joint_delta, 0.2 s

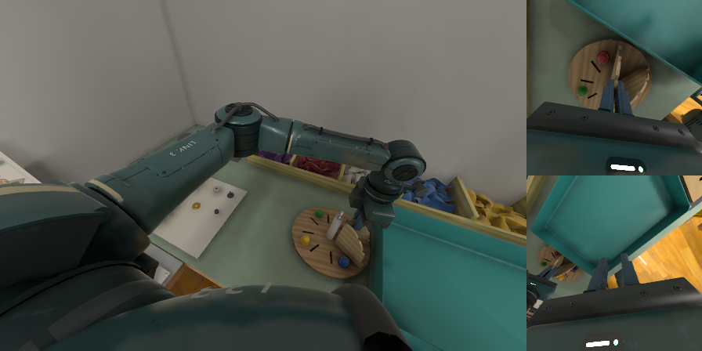R joints 145 74 -126 114 -70 101 -112, 360 -357 1101, -1 1 -100, -51 -86 0, 24. L joints 89 1 -96 79 90 -84 3, 437 -76 923, 0 0 -100, -97 -24 0, 4. Torso joints 396. Base. Head 26 43. Camera 104 36 1329, 66 32 -68, 44 -90 0

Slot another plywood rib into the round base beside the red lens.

L499500499500499501500515 B500500500 E500499
